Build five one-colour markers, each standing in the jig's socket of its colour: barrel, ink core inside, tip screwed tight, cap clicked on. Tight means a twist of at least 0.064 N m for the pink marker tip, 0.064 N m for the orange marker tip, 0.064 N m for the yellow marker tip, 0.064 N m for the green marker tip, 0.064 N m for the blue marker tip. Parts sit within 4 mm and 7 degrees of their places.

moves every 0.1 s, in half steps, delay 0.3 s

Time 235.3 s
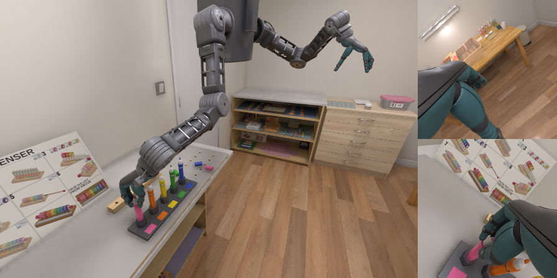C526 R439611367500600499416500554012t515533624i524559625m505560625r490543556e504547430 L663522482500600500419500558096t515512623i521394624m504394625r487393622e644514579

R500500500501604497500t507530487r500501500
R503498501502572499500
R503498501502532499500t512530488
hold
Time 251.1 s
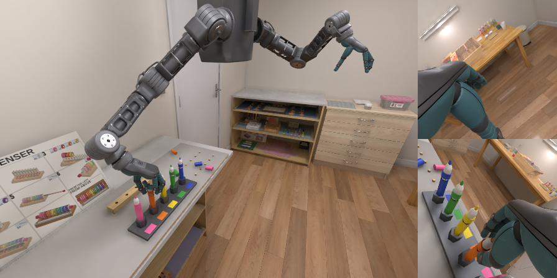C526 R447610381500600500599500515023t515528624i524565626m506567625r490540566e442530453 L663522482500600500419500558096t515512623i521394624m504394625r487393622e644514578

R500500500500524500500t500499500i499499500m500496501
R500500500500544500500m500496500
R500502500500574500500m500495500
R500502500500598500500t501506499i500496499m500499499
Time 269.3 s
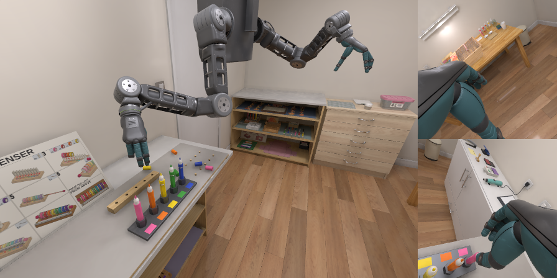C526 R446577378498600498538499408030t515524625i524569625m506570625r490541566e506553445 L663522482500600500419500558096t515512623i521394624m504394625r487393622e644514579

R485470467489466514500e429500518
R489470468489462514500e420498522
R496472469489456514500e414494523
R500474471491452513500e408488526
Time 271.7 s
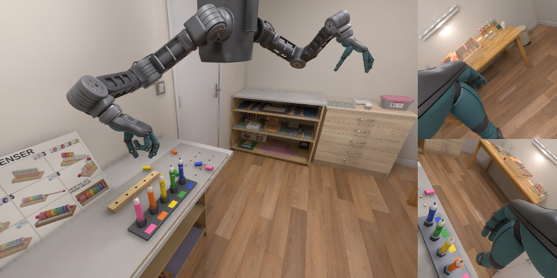C526 R446573380500600500599500511030t515524625i524569625m506570625r490541566e434522461 L663522482500600500419500558096t515512623i521394624m504394625r487393622e644514578

R500522500500494500500
R502540499500488500500
R502558499500484500500
R502578499501480502500
R501592502501480502500
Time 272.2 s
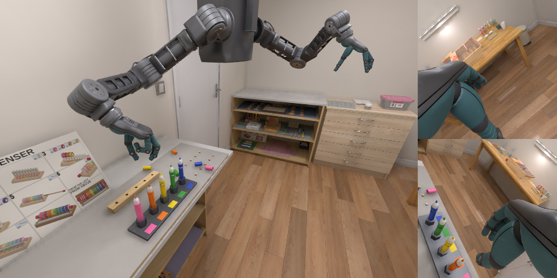C526 R446577381500600500599500516033t515523625i524571625m506571625r490541566e434522460 L663522482500600500419500558096t515512623i521394624m504394625r487393622e644514578

R503594501500482500500
R500588500500488500500
R500576500500494500500
R499562498
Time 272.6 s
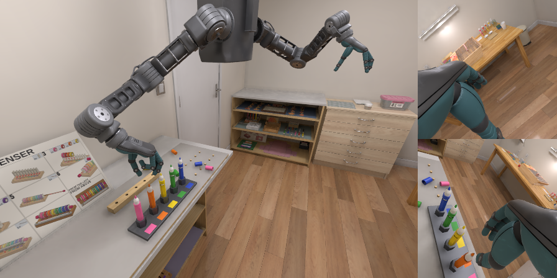C526 R447595381500600501596500529033t515523625i524571625m506571625r490541566e438526453 L663522482500600500419500558096t515512623i521394624m504394625r487393622e644514578

R500546500
R500530500498500501500
R500516500
hold
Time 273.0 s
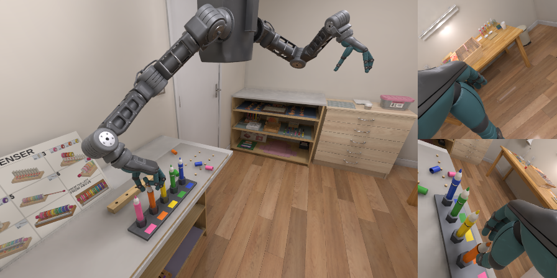C526 R447608381500600501595499532033t515523625i524571625m506571625r490541566e442529448 L663522482500600500419500558096t515512623i521394624m504394625r487393622e644514578

hold
hold
R501500497500502500500t500506500i500496500m500495500
R501500497500504500500
R501500497500504500500i500496500m500495500
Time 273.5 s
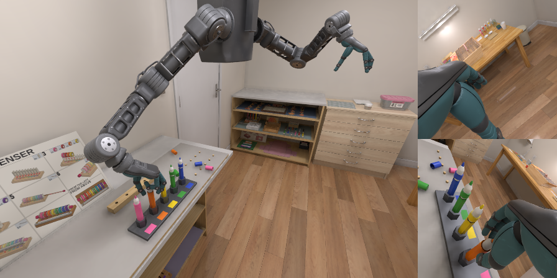C526 R447610381500600500595500532033t515523625i524571625m506571625r490541566e443529448 L663522482500600500419500558096t515512623i521394624m504394625r487393622e644514578

R500500500500504500500t500505500i500496500m500494500
R500500500500504500500t500504500i500496500m500495500
R500500500500504500500t500504500i500496501m500494500
R500500500500504500500t499500500i500496501m500494500
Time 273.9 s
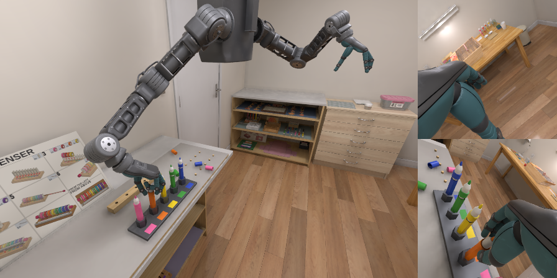C526 R447610380500600500596500529021t515529625i524566625m506564626r490541566e443530448 L663522482500600500419500558096t515512623i521394624m504394625r487393622e644514578

R500500500500508500500i500495500m500499500
R500500500500522500500t500500499i500492499m500501499
R500502500500542500500t500504499i500497499m500497499
R500502500500570500500t502516496i499494498m500491497r500500499
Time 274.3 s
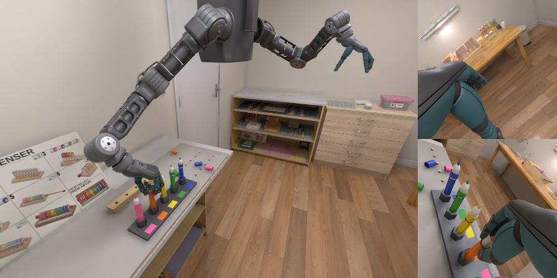C526 R447610380500600500597500526017t515529625i524562626m506560626r490541566e443530449 L663522482500600500419500558096t515512623i521394624m504394625r487393622e644514578

R500500500502594499500t503525492i498491496m499488495r500500497
R501500502502604499500t504526491i498489496m499488495
R500500500500606500500t504528489i497488495m499487493r500500497e524526602
R499500498500606500500t504530488i497486495m499486493r500500497
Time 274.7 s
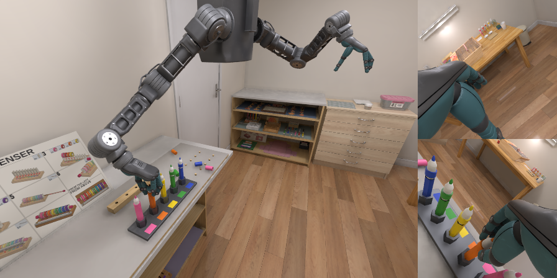C526 R447610380500600501598501481013t514531625i524559626m507558626r490541564e444534461 L663522482500600500419500558096t515512623i521394624m504394625r487393622e644514578

R499500498499606498500t505531487i497486494m499485492
R502500499499606498500r500500497e563536576
R502500499500606500500i497485494
R502500499500600500500r500501497
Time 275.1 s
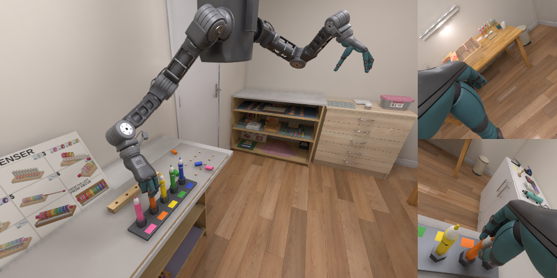C526 R446611380500600501558501419012t514532624i524559625m506558625r490541561e450539481 L663522482500600500419500558096t515512623i521394624m504394625r487393622e644514578

R502500499500592500500e578534525
R502502499502592499500e561524511
R501502497503594501500r500501499e547520497
R504502498503598501500e542522482
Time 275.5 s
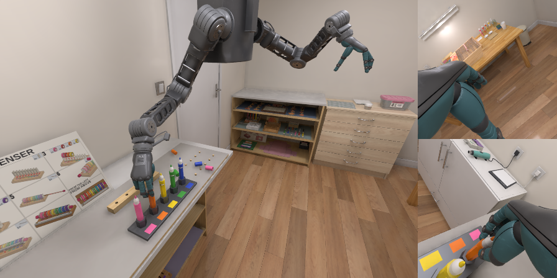C526 R446611380501600500492500400012t514532624i525559625m506558625r490541557e467547490 L663522482500600500419500558096t515512623i521394624m504394625r487393622e644514578

R502502499503602501500e527518467
R502502499502606499500e508514452
R499500498501606502500e522520434
R499500498503606501500
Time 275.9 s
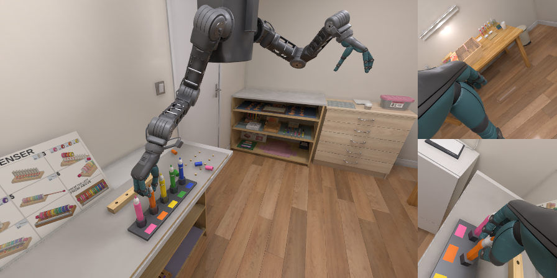C526 R446611380501600500431501428012t514532624i525559625m506558625r490542556e475551488 L663522482500600500419500558096t515512623i521394624m504394625r487393622e644514578

R502500499502608499500e574526403
R502500499502588499500
R502500499503548501500
R502500499503516501500
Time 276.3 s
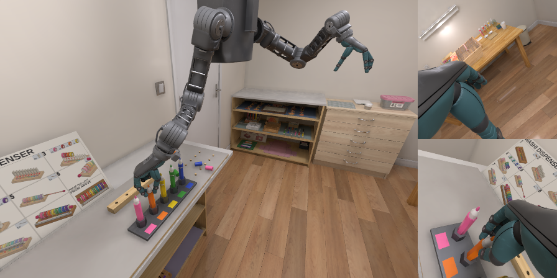C526 R446611380501600498400501495012t514532624i525559625m506559625r490542556e484556473 L663522482500600500419500558096t515512623i521394624m504394625r487393622e644514578

Rt509530487i496487495m499483492r500501499
hold
R499500498502500499500
R499500498502502499500t510530487i497486494
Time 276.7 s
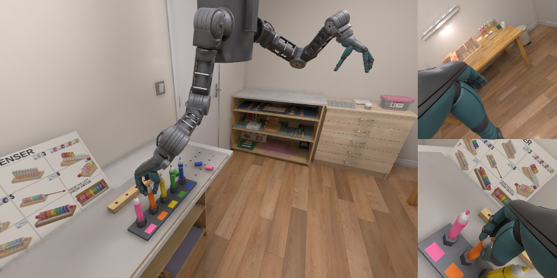C526 R446611380500600499401500516011t512532624i524558625m506559625r490543556e488557467 L663522482500600500419500558096t515512623i521394624m504394625r487393622e644514578

R499500498502512499500
R499500498502524499500
R500500496502532499500
R499500498500532500500
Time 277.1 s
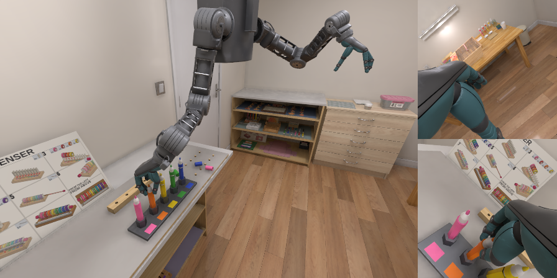C526 R446611381500600500402500519012t513532624i523559625m505558625r490543556e488557466 L663522482500600500419500558096t515512623i521394624m504394625r487393622e644514578

R499500498500522500500
hold
hold
R499500498500508500500
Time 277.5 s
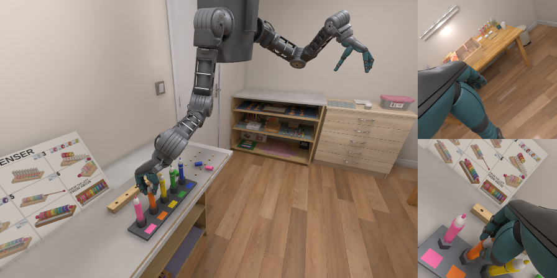C526 R446611380500600500407500537012t512532624i523559625m505558625r490543556e491556460 L663522482500600500419500558096t515512623i521394624m504394625r487393622e644514578

R499500498500514500500
R499500498500518500500t511531487i498486495m500484491
R499500498500516500500
R499500498500512500500
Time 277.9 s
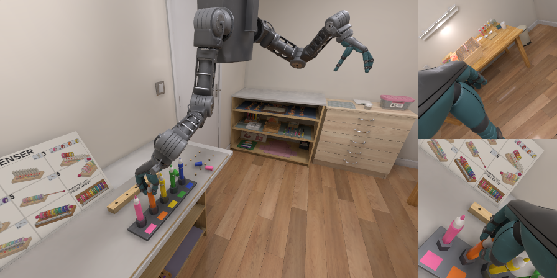C526 R446611380500600501409500542012t512532624i523559625m505558625r490543556e492556458 L663522482500600500419500558096t515512623i521394624m504394625r487393622e644514578

hold
hold
R499500498499490498500t509523491i497489496m501488494
R499500498497478499500t503508498i499496499m501496498
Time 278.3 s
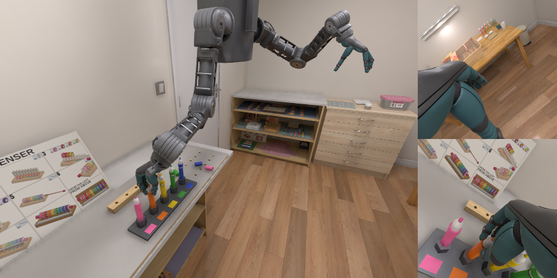C526 R446611380500600501413500549011t512533624i524559625m504558625r490543556e493556455 L663522482500600500419500558096t515512623i521394624m504394625r487393622e644514578

R499500498498460501500t500499500i500501500m500501500
R498498496500446500500t500497500i500503500m499503500
R499488498500428500500t500495500i500505500m499505500e453498573
R500476500498416501500t502489500i500512500m501513500r500498504e439490586
